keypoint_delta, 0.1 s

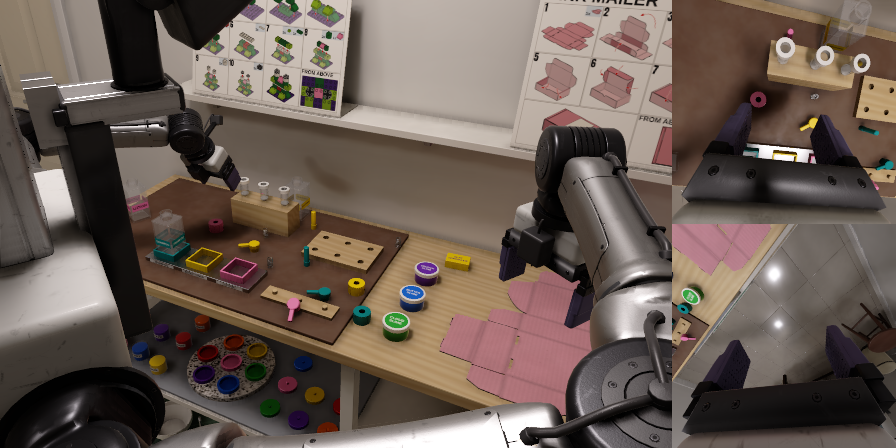R 261 401 528, 0 100 0, 50 0 -87, 94. L -270 549 1147, 24 85 47, 89 0 -45, 74. Base. Camera 728, 0 51 86, 100 -1 0

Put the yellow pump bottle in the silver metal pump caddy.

R500500500 L557504538505499498497499503 B500500500
